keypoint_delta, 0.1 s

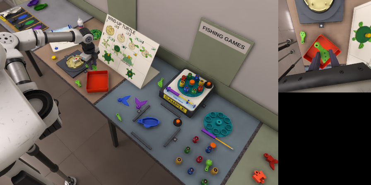R -266 923 867, -1 100 0, 53 1 85, 28. Base. Camera 1036, 1 81 59, 100 -1 0

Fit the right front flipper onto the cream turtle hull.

R501500500504501507495501493 B496509500
